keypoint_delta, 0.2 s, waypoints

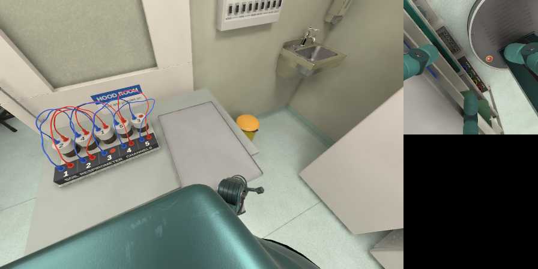R 131 690 188, 2 100 -6, -59 -4 -81, 78, tips 0 -48 152, 43 25 152, -38 22 152. Base. Head 66 52. Camera 1557, 0 78 62, 100 0 0

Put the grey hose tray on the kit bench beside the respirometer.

R492500517503500505497501499t500500500i499499500m495503501 B500500500
